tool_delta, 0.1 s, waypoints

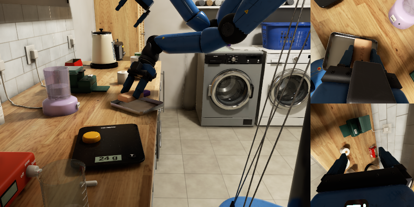R -121 19 1206, -67 74 5, -73 -67 12, 94. L -96 290 950, -43 74 -52, -77 0 64, 53. Camera 338, 0 33 94, 100 1 0

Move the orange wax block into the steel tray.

R500500500 L484501515500500501512
